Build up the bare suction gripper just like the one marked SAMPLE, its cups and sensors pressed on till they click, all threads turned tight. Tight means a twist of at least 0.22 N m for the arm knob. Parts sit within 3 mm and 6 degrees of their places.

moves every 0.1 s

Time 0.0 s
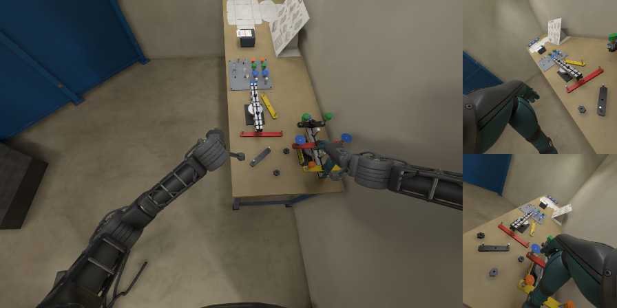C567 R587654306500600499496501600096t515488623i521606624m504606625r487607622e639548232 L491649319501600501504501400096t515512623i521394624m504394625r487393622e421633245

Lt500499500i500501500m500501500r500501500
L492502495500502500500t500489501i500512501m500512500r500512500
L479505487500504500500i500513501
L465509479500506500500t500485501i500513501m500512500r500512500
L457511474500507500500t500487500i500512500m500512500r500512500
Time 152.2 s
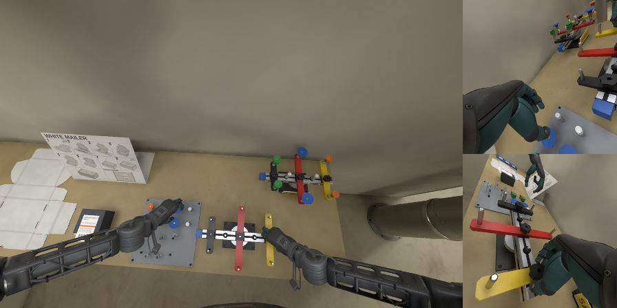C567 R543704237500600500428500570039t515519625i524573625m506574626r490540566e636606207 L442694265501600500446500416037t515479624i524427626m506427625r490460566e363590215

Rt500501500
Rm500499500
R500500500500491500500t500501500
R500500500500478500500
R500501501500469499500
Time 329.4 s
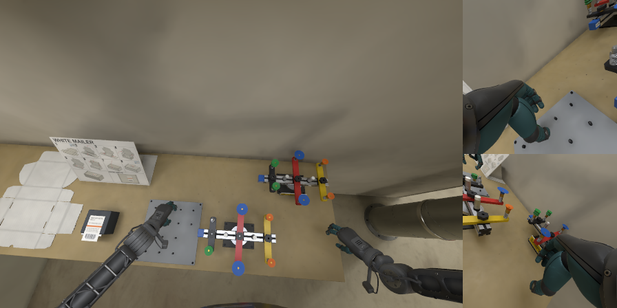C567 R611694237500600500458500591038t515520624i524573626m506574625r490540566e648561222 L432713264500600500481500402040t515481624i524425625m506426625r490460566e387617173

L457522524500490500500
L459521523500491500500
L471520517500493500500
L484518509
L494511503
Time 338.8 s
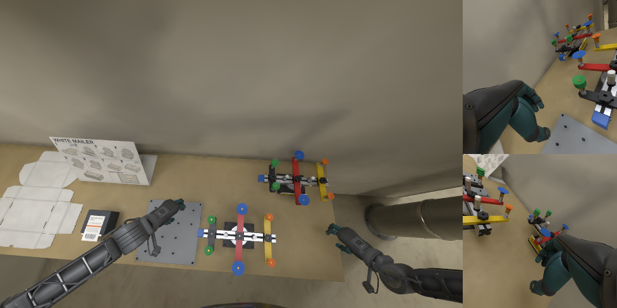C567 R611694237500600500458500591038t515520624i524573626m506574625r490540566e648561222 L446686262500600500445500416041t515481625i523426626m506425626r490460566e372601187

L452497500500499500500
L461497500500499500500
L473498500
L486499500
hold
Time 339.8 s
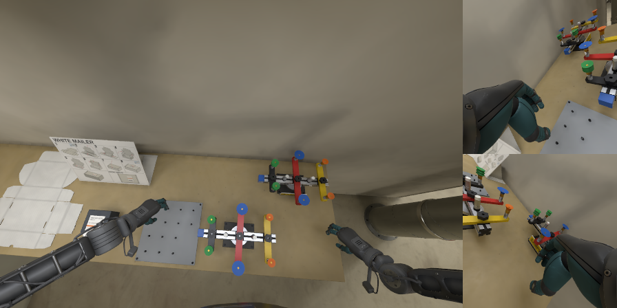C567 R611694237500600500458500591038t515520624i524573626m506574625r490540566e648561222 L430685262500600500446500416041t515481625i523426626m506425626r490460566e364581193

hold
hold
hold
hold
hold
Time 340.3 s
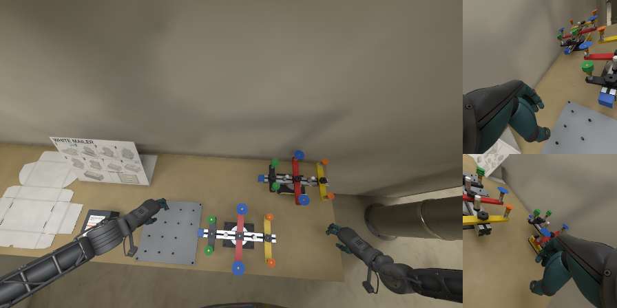C567 R611694237500600500458500591038t515520624i524573626m506574625r490540566e648561222 L430685262500600500446500416041t515481625i523426626m506425626r490460566e364581193

done
